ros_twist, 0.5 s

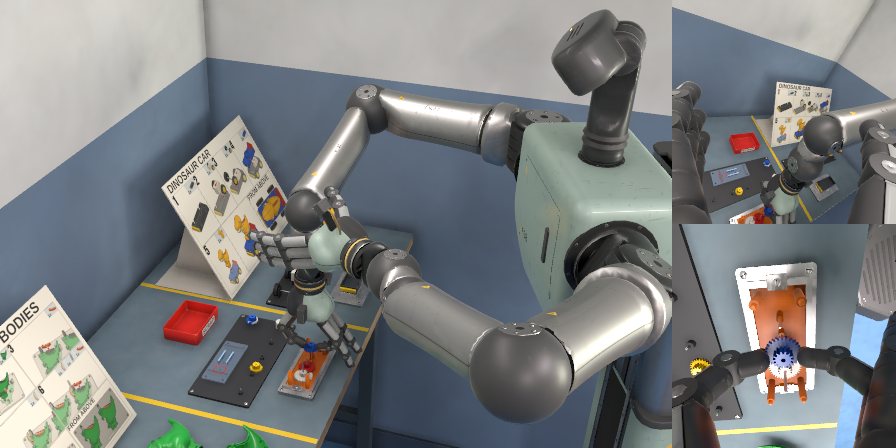R 486 -203 52, -2 0 -100, -94 35 2, 20, tips 0 -20 129, 23 89 140, 0 18 131, -23 87 140. L 515 -34 444, 57 -82 -7, -76 -56 33, 126, tips 0 76 145, 23 -74 147, 0 -74 147, -23 -74 147. Camera 527 1134 1118, -5 -86 -50, -100 5 2

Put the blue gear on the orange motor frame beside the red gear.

right_twist: {linear: {x: 0.002, y: 0.002, z: -0.020}, angular: {x: 0.00, y: 0.00, z: 0.00}}
right_gripper: {position: 0.006}
right_thumb: {thumb_x: 0.000, thumb_y: 0.000, thumb_z: 0.000}
right_index: {index_x: 0.000, index_y: 0.000, index_z: 0.000}
right_middle: {middle_x: 0.000, middle_y: 0.000, middle_z: 0.000}
right_ring: {ring_x: 0.000, ring_y: 0.000, ring_z: 0.000}
left_twist: {linear: {x: -0.001, y: 0.000, z: 0.000}, angular: {x: 0.00, y: 0.00, z: 0.00}}
left_gripper: {position: 0.126}
left_thumb: {thumb_x: 0.000, thumb_y: 0.000, thumb_z: 0.000}
left_index: {index_x: 0.000, index_y: 0.000, index_z: 0.000}
left_middle: {middle_x: 0.000, middle_y: 0.000, middle_z: 0.000}
left_ring: {ring_x: 0.000, ring_y: 0.000, ring_z: 0.000}
